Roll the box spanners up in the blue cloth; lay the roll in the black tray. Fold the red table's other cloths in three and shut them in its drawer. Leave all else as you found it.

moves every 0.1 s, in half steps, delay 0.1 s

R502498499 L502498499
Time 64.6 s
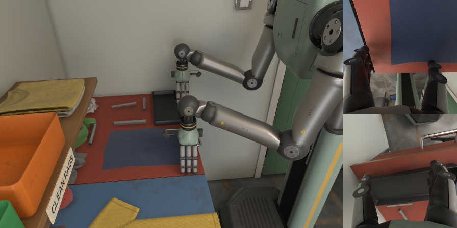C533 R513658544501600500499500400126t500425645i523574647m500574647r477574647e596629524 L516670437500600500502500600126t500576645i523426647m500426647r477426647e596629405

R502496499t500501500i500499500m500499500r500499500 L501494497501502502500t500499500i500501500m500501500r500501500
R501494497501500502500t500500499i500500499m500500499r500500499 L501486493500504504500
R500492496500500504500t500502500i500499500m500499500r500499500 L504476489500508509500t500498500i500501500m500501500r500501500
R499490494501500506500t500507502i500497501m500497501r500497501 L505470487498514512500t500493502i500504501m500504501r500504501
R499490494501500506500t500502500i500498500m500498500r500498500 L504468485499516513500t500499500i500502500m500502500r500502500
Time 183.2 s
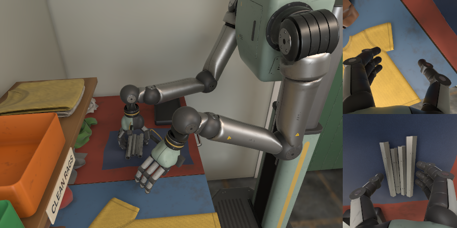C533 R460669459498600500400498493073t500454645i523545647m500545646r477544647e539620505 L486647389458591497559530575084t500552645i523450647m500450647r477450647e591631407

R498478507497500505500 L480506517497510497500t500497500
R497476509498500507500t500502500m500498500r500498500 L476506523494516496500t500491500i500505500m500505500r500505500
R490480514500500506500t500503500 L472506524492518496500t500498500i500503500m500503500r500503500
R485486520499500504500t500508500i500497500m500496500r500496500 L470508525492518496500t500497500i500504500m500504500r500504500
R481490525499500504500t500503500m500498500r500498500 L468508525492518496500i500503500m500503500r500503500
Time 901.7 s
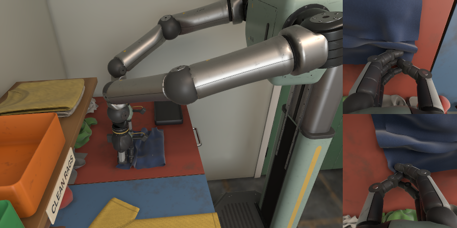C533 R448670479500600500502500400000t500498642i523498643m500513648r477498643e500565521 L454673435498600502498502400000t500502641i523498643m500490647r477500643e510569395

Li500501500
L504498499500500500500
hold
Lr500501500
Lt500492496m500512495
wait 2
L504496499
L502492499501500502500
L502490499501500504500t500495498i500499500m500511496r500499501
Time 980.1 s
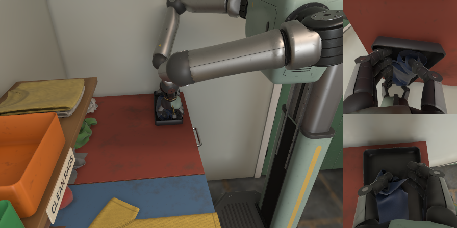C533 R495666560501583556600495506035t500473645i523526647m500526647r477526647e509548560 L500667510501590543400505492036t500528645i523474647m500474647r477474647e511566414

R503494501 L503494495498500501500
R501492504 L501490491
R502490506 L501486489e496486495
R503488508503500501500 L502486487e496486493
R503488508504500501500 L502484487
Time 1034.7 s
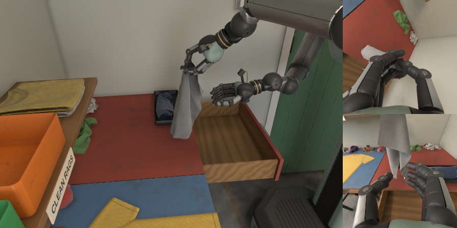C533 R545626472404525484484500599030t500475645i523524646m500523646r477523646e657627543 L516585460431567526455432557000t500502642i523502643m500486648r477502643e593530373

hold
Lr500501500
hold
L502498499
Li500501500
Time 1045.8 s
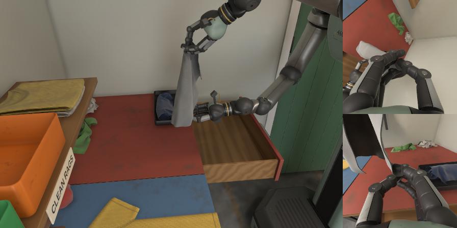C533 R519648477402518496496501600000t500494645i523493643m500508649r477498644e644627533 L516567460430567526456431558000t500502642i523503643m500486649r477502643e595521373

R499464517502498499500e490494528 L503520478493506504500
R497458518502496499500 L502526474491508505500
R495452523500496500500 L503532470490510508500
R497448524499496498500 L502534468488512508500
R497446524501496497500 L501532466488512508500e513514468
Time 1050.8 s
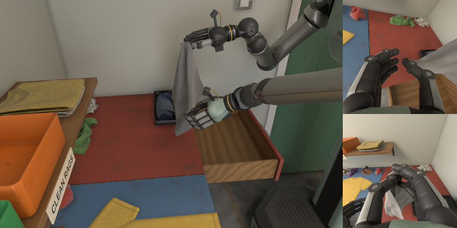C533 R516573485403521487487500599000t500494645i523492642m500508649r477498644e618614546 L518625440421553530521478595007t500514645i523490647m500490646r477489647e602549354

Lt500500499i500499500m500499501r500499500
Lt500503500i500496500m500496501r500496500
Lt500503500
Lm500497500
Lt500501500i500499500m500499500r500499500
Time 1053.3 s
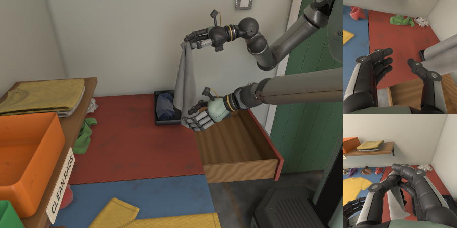C533 R516573485403521487487500599000t500494645i523492642m500508649r477498644e618614546 L518625440421553530521478595032t500526645i523476646m500476647r477476647e602549354

hold
Lt500501500
hold
hold
hold
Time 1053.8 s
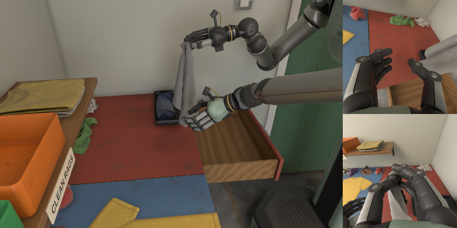C533 R516573485403521487487500599000t500494645i523492642m500508649r477498644e618614546 L518625440421553530521478595035t500527645i523475647m500474647r477475647e602549354

hold
hold
hold
hold
hold
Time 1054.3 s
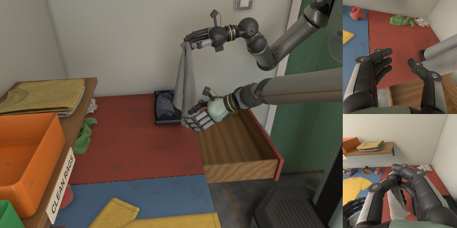C533 R516573485403521487487500599000t500494645i523492642m500508649r477498644e618614546 L518625440421553530521478595035t500527645i523475647m500474647r477475647e602549354

hold
hold
hold
hold
hold
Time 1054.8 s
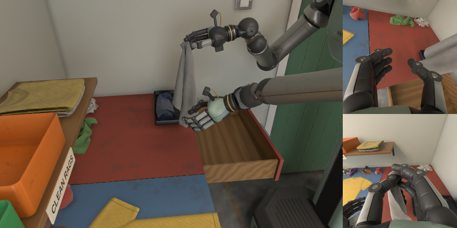C533 R516573485403521487487500599000t500494645i523492642m500508649r477498644e618614546 L518625440421553530521478595035t500527645i523475647m500474647r477475647e602549354

hold
hold
hold
hold
hold
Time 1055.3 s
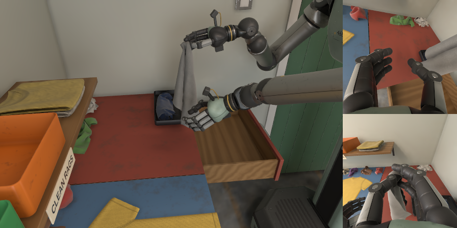C533 R516573485403521487487500599000t500494645i523492642m500508649r477498644e618614546 L518625440421553530521478595035t500527645i523475647m500474647r477475647e602549354

hold
hold
hold
hold
hold
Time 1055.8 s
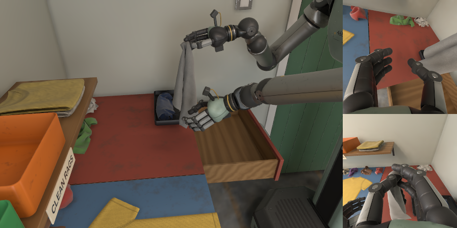C533 R516573485403521487487500599000t500494645i523492642m500508649r477498644e618614546 L518625440421553530521478595035t500527645i523475647m500474647r477475647e602549354

hold
hold
hold
hold
hold
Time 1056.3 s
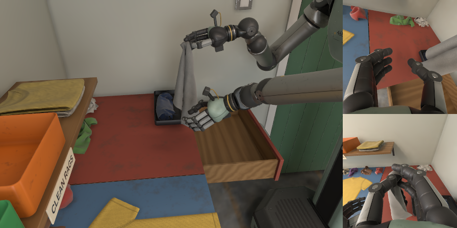C533 R516573485403521487487500599000t500494645i523492642m500508649r477498644e618614546 L518625440421553530521478595035t500527645i523475647m500474647r477475647e602549354

hold
hold
hold
hold
hold
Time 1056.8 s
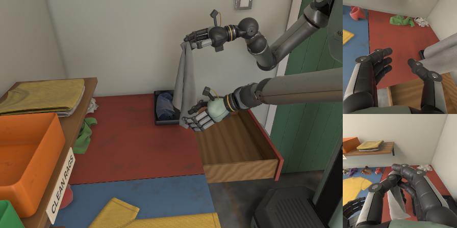C533 R516573485403521487487500599000t500494645i523492642m500508649r477498644e618614546 L518625440421553530521478595035t500527645i523475647m500474647r477475647e602549354

hold
hold
hold
hold
hold
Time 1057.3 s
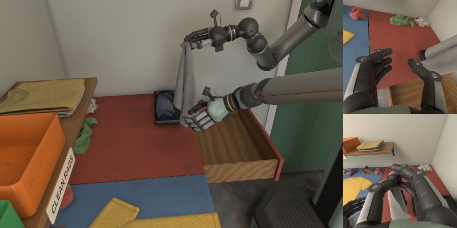C533 R516573485403521487487500599000t500494645i523492642m500508649r477498644e618614546 L518625440421553530521478595035t500527645i523475647m500474647r477475647e602549354

hold
hold
hold
hold
hold
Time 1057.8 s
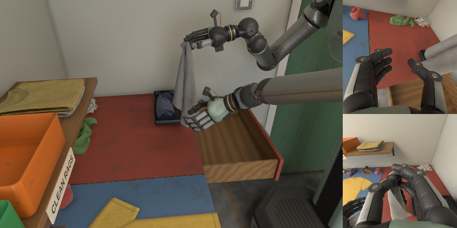C533 R516573485403521487487500599000t500494645i523492642m500508649r477498644e618614546 L518625440421553530521478595035t500527645i523475647m500474647r477475647e602549354

hold
hold
hold
hold
hold
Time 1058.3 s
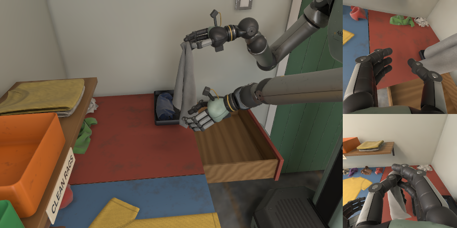C533 R516573485403521487487500599000t500494645i523492642m500508649r477498644e618614546 L518625440421553530521478595035t500527645i523475647m500474647r477475647e602549354

hold
hold
hold
hold
hold
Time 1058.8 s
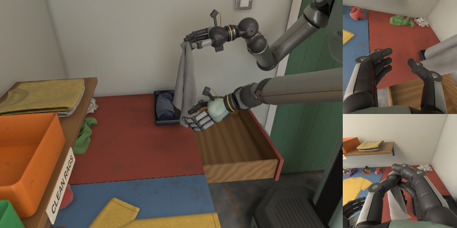C533 R516573485403521487487500599000t500494645i523492642m500508649r477498644e618614546 L518625440421553530521478595035t500527645i523475647m500474647r477475647e602549354

hold
hold
hold
hold
hold
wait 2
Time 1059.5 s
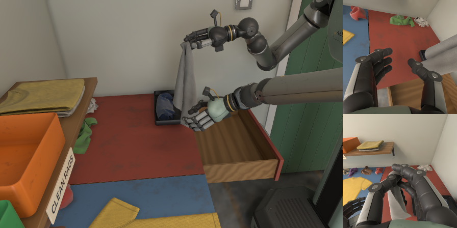C533 R516573485403521487487500599000t500494645i523492642m500508649r477498644e618614546 L518625440421553530521478595035t500527645i523475647m500474647r477475647e602549354

hold
hold
hold
hold
hold
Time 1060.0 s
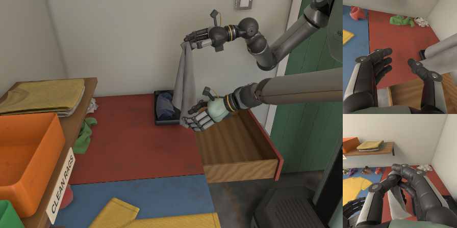C533 R516573485403521487487500599000t500494645i523492642m500508649r477498644e618614546 L518625440421553530521478595035t500527645i523475647m500474647r477475647e602549354

hold
hold
hold
hold
hold
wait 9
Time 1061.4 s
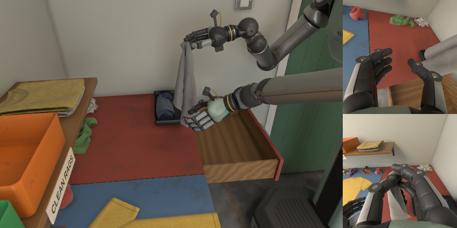C533 R516573485403521487487500599000t500494645i523492642m500508649r477498644e618614546 L518625440421553530521478595035t500527645i523475647m500474647r477475647e602549354

R504498499
R503494497 L507498502503500501500i500499500r500499500
R503490495 L509500503508498504500t500501500i500498500m500499500r500498500
R502486493 L513500502513496508500
R504484492500502500500 L516500503518496511500
R503482491 L518502503520494510500t500502500i500498500m500498500r500499500
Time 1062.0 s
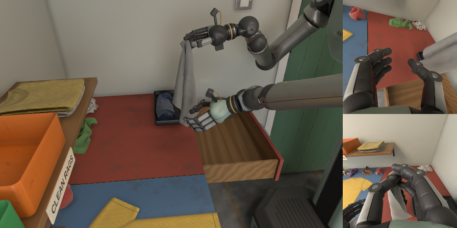C533 R516571484403521487487500599000t500494645i523492642m500508649r477498644e616613545 L520625441418548532520472594036t500528645i523473647m500474647r477473647e603551353

R501480491 L518500503521494512500i500499500
R501480491 L520500504521494514500t500503500i500498500m500497500r500498500
R501478491501502502500 L521502506523494513500t500501500i500499500m500499500r500499500
R501478491 L521502506523494512500t500503500i500497500m500498500r500497500
R501480491 L518500505521494512500t500501500i500499500m500499500r500499500
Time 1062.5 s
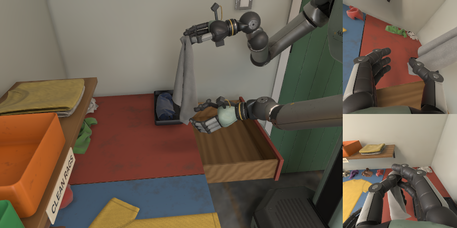C533 R516565482403520489488499599000t500494645i523492642m500508649r477498644e607606545 L525626441411531535518454587041t500530645i523471647m500471647r477471647e606562352

R503480489 L518500505521494514500t500503500i500497500m500497500r500497500
R503478491 L521502506523494513500t500501500i500499500m500499500r500499500e499542521
R503478491500502500500 L520500508523494513500t500503500i500497500m500497500r500497500e499548528
R503478491 L518498509521494514500t500501500i500499500m500499500r500499500e502548527
R501478491 L517500513521494512500t500503500i500498500m500497500r500497500
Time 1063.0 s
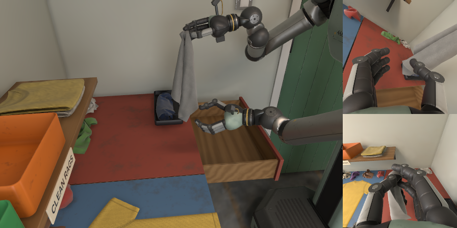C533 R515561479403520489489499599000t500494645i523492642m500508649r477498644e602600545 L529625442407515534519441578046t500532645i523469647m500469647r477469647e606571356

R503480491 L514498517521496512500t500502500i500499500m500499500r500499500
R503478489 L512496523523500513500t500503500i500498500m500498500r500498500
R503478489498502501500 L509496527523502513500t500501500m500499500r500499500
R503478489 L507496529521502514500t500502500i500498500m500498500r500498500
R503478491 L506494530521502514500e517554532
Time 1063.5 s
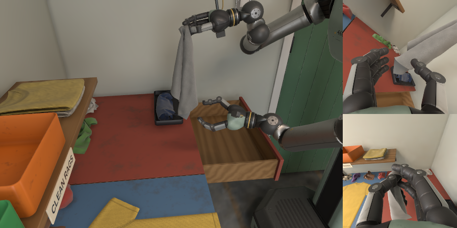C533 R515555476402519490490500599000t500494645i523492642m500508649r477498644e593589545 L532625448406495534526428564050t500535645i523467647m500467647r477467647e608585365

R505478490 L506494530523502513500t500502500e524560530
R505478490e478464505 L507496527521502514500i500499500m500499500r500499500e525558532
R505476488501502502500e481462506 L508494531521504514500i500499500m500499500r500499500e525554538
R503478491e485470501 L507494529521502514500t500501500i500498500r500498500e526552540
R505480490e490480495 L505494530523502513500t500501500m500499500e528550546
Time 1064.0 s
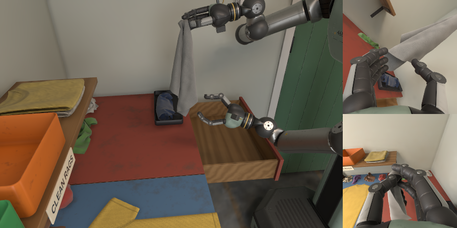C533 R514550474402518491491500600000t500494645i523492642m500508649r477498644e587578547 L533623456409477533537420547053t500536645i523465647m500465647r477465647e615600374

R505478490e492484494 L506496530523502512500t500502500m500498500e527548550
R505476488500500500500 L507494529521502512500e522540554
R505480488 L507496529521502514500i500499500r500499500e521538558
R505480488 L506494530521504514500e526538565
R503478489 L504494530521502514500t500502500i500498500m500499500r500498500e529534570
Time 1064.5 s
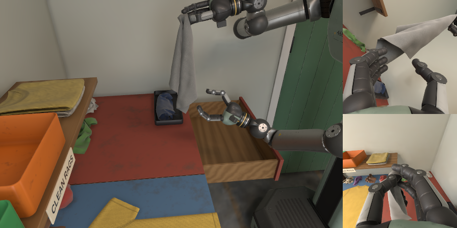C533 R514545471402519491491500600000t500494645i523492642m500508649r477498644e585573545 L534622464413459529549418529056t500538645i523464647m500464647r477464647e621612389

R505478488501502502500 L505494528523502512500e529534577
R505480488 L507496529523502512500m500498500e532530580
R503480491 L506494525521502512500m500499500e532522584
R503484491 L506494523518502511500e528514586
R504484492 L504494520516502510500e520506573
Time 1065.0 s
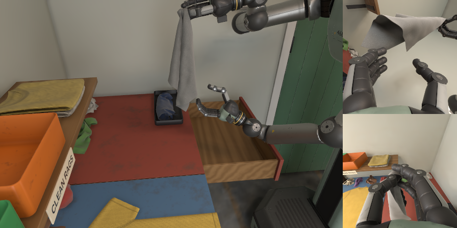C533 R514540469402518492492499600000t500494645i523492642m500508649r477498644e582567544 L534620471419446521558419514059t500539645i523463647m500463647r477463647e628618406

R504488492 L505496515510502505500e512504557
R504492494 L504498507505500503500e506500532
Le503498516
hold
R505498496498502501500
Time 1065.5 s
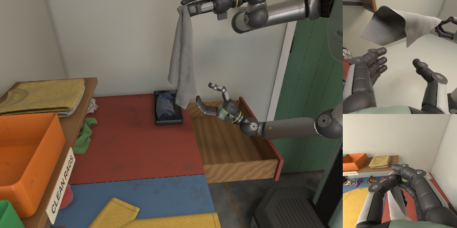C533 R513538468402518492492499600000t500494645i523492642m500508649r477498644e582566542 L535620474421441518561421508059t500539645i523463647m500463647r477463647e632619418

hold
hold
hold
hold
hold
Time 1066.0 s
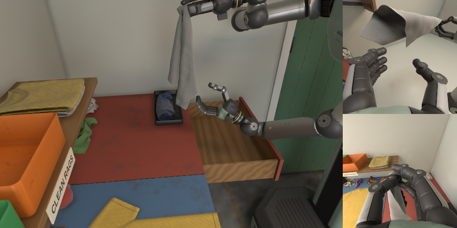C533 R513538468402518493493500600000t500494645i523492642m500508649r477498644e581564543 L535620474421441518561421508059t500539645i523463647m500463647r477463647e632619418

hold
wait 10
R507498496
hold
R506496498
hold
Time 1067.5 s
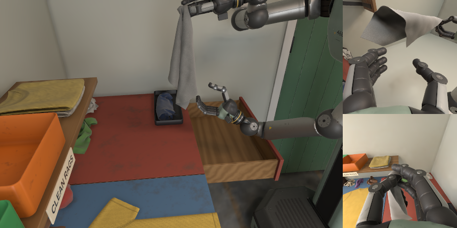C533 R514538468402518493493500600000t500494645i523492642m500508649r477498644e581564543 L535620474421441518561421508059t500539645i523463647m500463647r477463647e632619418

hold
hold
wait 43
L497494499
L491490497t500499500r500501500
L486488496e498498501
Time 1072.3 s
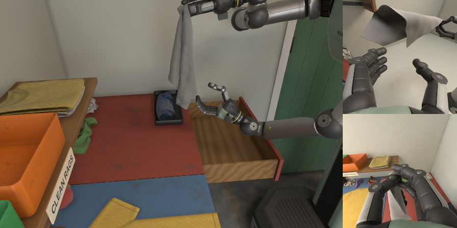C533 R514538468402518493493500600000t500494645i523492642m500508649r477498644e581564543 L534620474421441518561421508059t500539645i523463647m500463647r477463647e632619418

L486488496r500501500
L484486497t500496500i500502500m500502500r500502500
L482484495t500498500
L480484496t500497500
L479482494502500499500t500499500
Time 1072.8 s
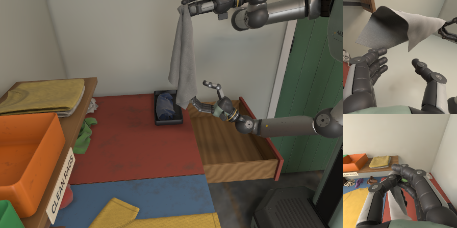C533 R514538468402518493493500600000t500495645i523492642m500508649r477498644e581564543 L528616473421441518561421508055t500537645i523464647m500464647r477464647e629617417

L479482494i500501500m500501500r500501500
L482484495i500502500m500502500r500502500
L484482497t500497500
L488480495t500499500r500501500
L492476496
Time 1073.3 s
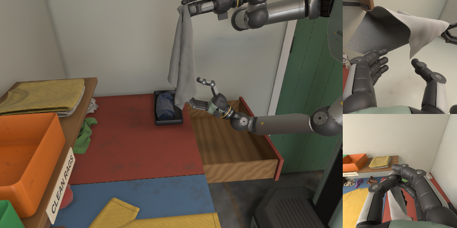C533 R514538468402518493493500600000t500495645i523492642m500508649r477498644e581564543 L523612472421441518561421507052t500535645i523466647m500466647r477466647e626615417

L495474497
L497472499
L499472498
L502472499
L502472499
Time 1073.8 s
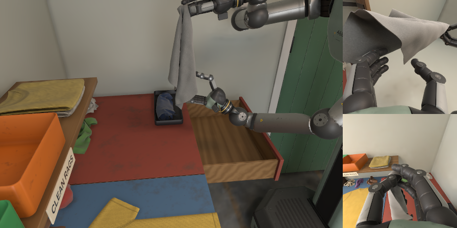C533 R514538468402518493493500600000t500495645i523492642m500508649r477498644e581564543 L521605472421441518560421507052t500535645i523466647m500466647r477466647e623614411

Rm500483493 L502472499i500501500m500501500r500501500
L501476497
L501480497
L502484499
L502488499
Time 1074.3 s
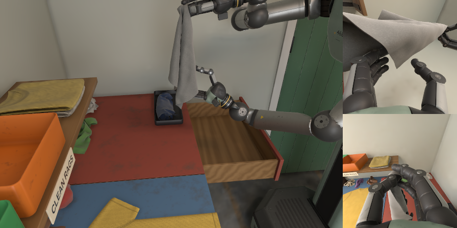C533 R514538468402518493493500600000t500495645i523492642m500508649r477498644e581564543 L521600472421441518560421507051t500535645i523466647m500466647r477466647e622614408

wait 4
Lt500498500i500501500m500501500r500501500
Lt500494499i500503499m500503499r500503499
Lt500497500i500503500m500503500r500503500
Lt500496500i500502500r500502500
Lt500491498i500505499m500505499r500505499
Lt500499500i500501500m500501500r500501500
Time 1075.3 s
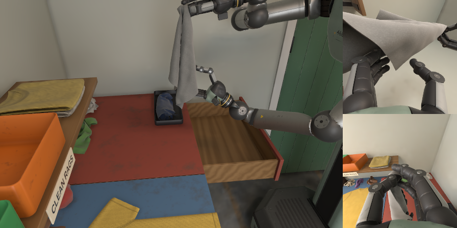C533 R514538468402518493493500600000t500495645i523492642m500508649r477498644e581564543 L521599472421441518560421507045t500532645i523469646m500469647r477469647e622613407

Lt500495499i500503500m500503500r500503500
Lt500502501i500500501m500500501r500500501
Lt500499500i500504500m500504500r500504500
Lt500497500i500501500m500502500r500502500
Lt500500501i500501500r500501500
Lt500499500i500501500m500501500r500501500
Lt500494498i500504499m500504499r500504499
L503498497t500498500i500503500m500503500r500503500
Lt500498500i500501500m500501500r500501500
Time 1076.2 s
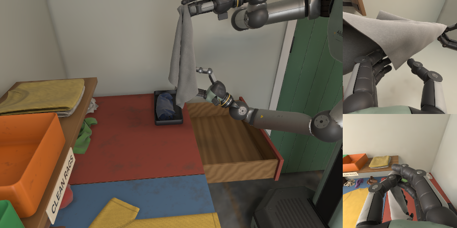C533 R514538468402518493493500600000t500495645i523492642m500508649r477498644e581564543 L521599472421441518560421507032t500525644i523475646m500475646r477475646e622613407

Lt500493498i500503499m500504499r500503499
Lt500500501i500502500m500501500r500501500
Lt500496499i500502500m500503500r500502500
Lt500491497i500505499m500505499r500505499
Lt500485495i500508498m500508498r500509498
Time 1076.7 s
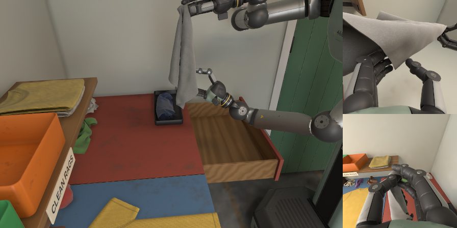C533 R514538468402518493493500600000t500495645i523492642m500508649r477498644e581564543 L521599472421441518560421507023t500520643i523478646m500479646r477478646e622613407

Lt500502502i500499501m500500501r500499501
Lt500505502i500498501m500498501r500498501
Lt500501502i500500501m500501501r500500501
Lt500506502i500500501m500499501r500500501
Lt500502501i500502500m500501500r500502500
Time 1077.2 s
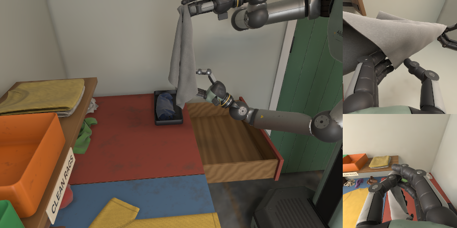C533 R514538468402518493493500600000t500495645i523492642m500508649r477498644e581564543 L521599472421441518560421507018t500517644i523480646m500481646r477480646e622613407

Lt500497500i500502500m500502500r500502500
Lt500501500i500502500m500501500r500501500
Li500501500
Lt500500501i500502500m500502500r500502500
Lt500497500i500501500
Lt500490497i500504499m500505499r500505499
Lt500484493i500508497m500508497r500508497
Lt500484493i500508497m500508497r500508497
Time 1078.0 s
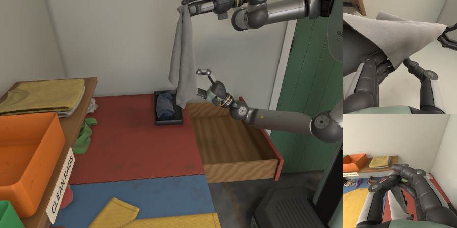C533 R514538468402518493493500600000t500495645i523492642m500508649r477498644e581564543 L521599472421441518560421507011t500514644i523484646m500485646r477485646e622613407

L503496497i500507498m500507498r500506498
Lt500494498r500504499
Li500503500
Lt500495498m500506498r500502500
Lt500494498i500502500m500507498r500502500
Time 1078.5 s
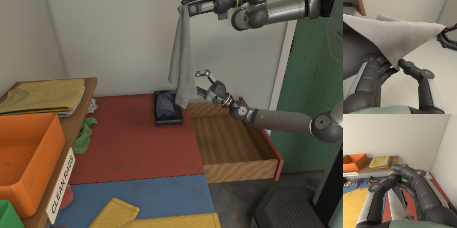C533 R514538468402518493493500600000t500495645i523492642m500508649r477498644e581564543 L521599472421441518560421507000t500504640i523492643m500489645r477492643e622613407

hold
Li500502500m500508498r500502500
Lt500494498
Lt500493497i500502500m500509497r500502500
hold
Li500502500m500510497r500502500
Lt500492497
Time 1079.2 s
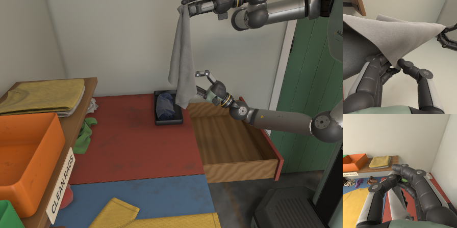C533 R514538468402518493493500600000t500495645i523492642m500508649r477498644e581564543 L521599472421441518560421507000t500503641i523496644m500488646r477496643e622613407

hold
Lm500511497r500501500
Lt500492496i500501500r500502500
Lt500491496i500502500m500512496
hold
R505502503503500501500 L506498498m500513496
R506508513504498501500 L509498495501502496500t500491495i500502499r500501499
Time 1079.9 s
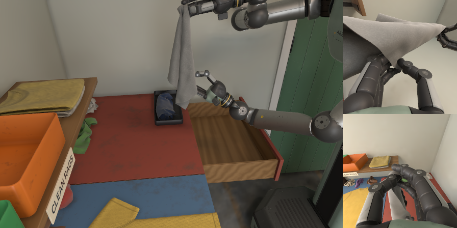C533 R514538468402518493493500600000t500495645i523492642m500508649r477498644e581564543 L521599472421441518560421507000t500503642i523498644m500488647r477498643e622613407

R508514525507498502500 L511498494501506491500t500490495
R509518533511498501500 L515496493503508489500m500514495r500501500
R508520537513498502500 L517496494503508484500
R509524541513498502500 L521496493503510482500
R510524543513498502500 L521496493503510482500r500501500
